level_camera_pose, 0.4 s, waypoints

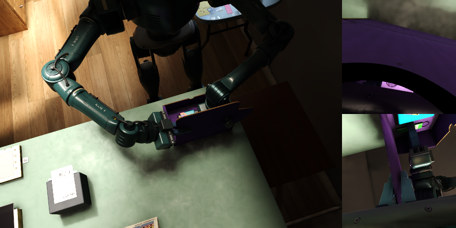R 7 793 286, 83 50 25, -29 -1 96, 9. L 107 935 373, 0 100 -1, -96 0 -27, 42. Base. Camera 1259, -5 92 39, 100 6 0
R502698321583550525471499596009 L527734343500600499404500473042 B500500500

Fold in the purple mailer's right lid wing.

R501698321583550525472499596000 L532711346494600497404494473054
